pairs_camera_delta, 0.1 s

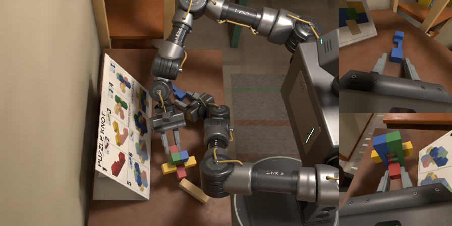R 10 121 1687, 19 96 22, -94 24 -24, 27. L 53 -53 1877, -58 -34 74, 75 -57 33, 46. Base. Camera 2440, 1 -49 -87

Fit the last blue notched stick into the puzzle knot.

R: position x=+0 y=+0 z=+0 rotation rx=-0.1 ry=+0.1 rz=-0.1 grip=-27 | L: position x=+1 y=+0 z=+0 grip=-40 | base forward=+0 left=+0 turn_left=+0.0
